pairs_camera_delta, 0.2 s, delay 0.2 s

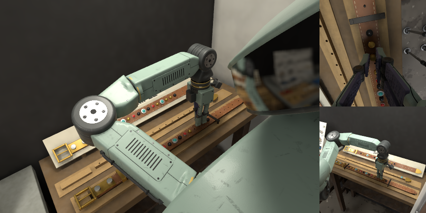R 146 45 797, 8 79 60, 45 51 -73, 11. Base. Camera 576, -8 -79 -60

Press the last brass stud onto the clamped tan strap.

position x=+1 y=+4 z=+2 rotation rx=-0.2 ry=+0.1 rz=+0.0 grip=-11 | base forward=+0 left=+0 turn_left=+0.0
